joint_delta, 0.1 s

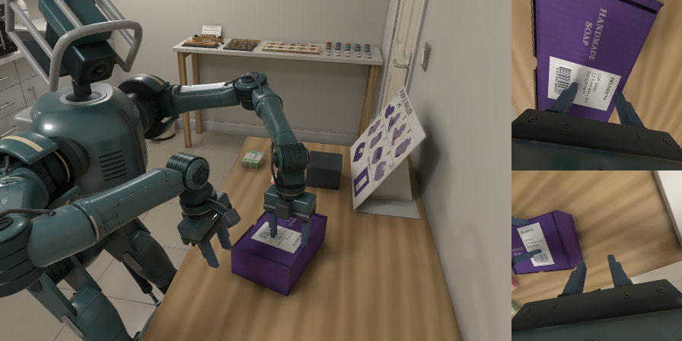R joints 107 48 -98 120 -85 77 -99, 421 -141 146, 19 15 -97, -16 -97 -18, 40. L joints 103 11 -108 73 -74 77 -39, 528 23 93, 3 -2 -100, 99 -14 4, 67. Torso joints 311. Base. Camera 688 -717 706, -27 82 -50, 95 32 1

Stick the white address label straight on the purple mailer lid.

R501499500499500501500500 L496503495510495492508522 B500500500
